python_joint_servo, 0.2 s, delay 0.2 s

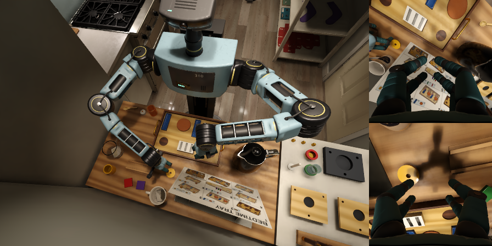R joints 88 28 -117 92 -93 62 -15, 462 -109 67, -1 0 -100, -18 -98 0, 65, tips 19 -39 131, 19 42 132, -19 40 131, -19 -41 131. L joints 116 42 -108 121 -73 80 -166, 384 117 280, 0 0 -100, -50 87 0, 13, tips 19 15 131, 19 -14 131, -19 -14 131, -19 14 131. Torso joints 765. Base. Camera 563 141 1035, -36 -18 -92, -25 96 -9
right.servo_j([1.533, 0.488, -2.038, 1.607, -1.619, 1.089, -0.257])
right.gripper.move(0.065)
right.move_thumb(0.019, -0.039, 0.131)
right.move_index(0.019, 0.042, 0.132)
right.move_middle(-0.019, 0.040, 0.131)
right.move_ring(-0.019, -0.041, 0.131)
left.servo_j([2.030, 0.732, -1.886, 2.107, -1.278, 1.404, -2.894])
left.gripper.move(0.013)
left.move_thumb(0.019, 0.015, 0.131)
left.move_index(0.019, -0.014, 0.131)
left.move_middle(-0.019, -0.014, 0.131)
left.move_ring(-0.019, 0.014, 0.131)
torso.move(0.765)
base.move(0.000, 0.000, 0.000)

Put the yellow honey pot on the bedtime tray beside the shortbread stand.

right.servo_j([1.533, 0.630, -2.008, 1.368, -1.507, 1.110, -0.528])
right.gripper.move(0.050)
right.move_thumb(0.019, -0.031, 0.130)
right.move_index(0.019, 0.029, 0.131)
right.move_middle(-0.019, 0.028, 0.130)
right.move_ring(-0.019, -0.028, 0.130)
left.servo_j([2.032, 0.733, -1.884, 2.107, -1.276, 1.406, -2.894])
left.move_thumb(0.019, 0.014, 0.131)
left.move_index(0.019, -0.015, 0.131)
torso.move(0.764)
